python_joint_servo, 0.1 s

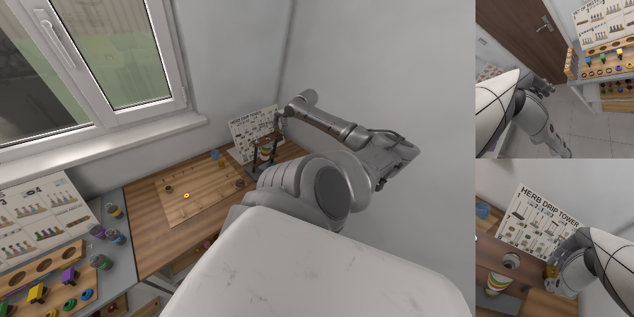R joints -54 57 52 102 66 -57 16, 175 -837 281, -1 0 -100, 75 -66 -1, 19, tips 15 31 134, 27 67 135, 6 67 136, -11 46 60. L joints -3 56 28 134 61 -96 22, 451 510 373, 0 0 -100, -100 0 0, 104, tips 9 10 133, 25 -112 135, 6 -113 135, -11 -113 131. Torso joints 811. Base. Head -66 44. Camera 84 -76 773, 29 -66 -70, -91 -40 0
right.servo_j([-0.942, 0.987, 0.904, 1.788, 1.153, -0.992, 0.283])
right.gripper.move(0.019)
right.move_thumb(0.015, 0.031, 0.134)
right.move_index(0.027, 0.067, 0.135)
right.move_middle(0.006, 0.067, 0.136)
right.move_ring(-0.011, 0.046, 0.060)
left.servo_j([-0.051, 0.977, 0.492, 2.341, 1.059, -1.677, 0.386])
left.gripper.move(0.104)
left.move_thumb(0.009, 0.010, 0.133)
left.move_index(0.025, -0.112, 0.135)
left.move_middle(0.006, -0.113, 0.135)
left.move_ring(-0.011, -0.113, 0.131)
torso.move(0.811)
base.move(0.000, 0.000, 0.000)
head.move(-1.155, 0.769)

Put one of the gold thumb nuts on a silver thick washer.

right.servo_j([-0.848, 0.950, 0.829, 1.881, 0.759, -1.213, 0.885])
right.gripper.move(0.004)
right.move_thumb(0.013, 0.040, 0.131)
right.move_index(0.025, 0.058, 0.133)
right.move_middle(0.006, 0.063, 0.134)
right.move_ring(-0.011, 0.046, 0.061)
left.servo_j([-0.053, 0.975, 0.492, 2.339, 1.058, -1.675, 0.383])
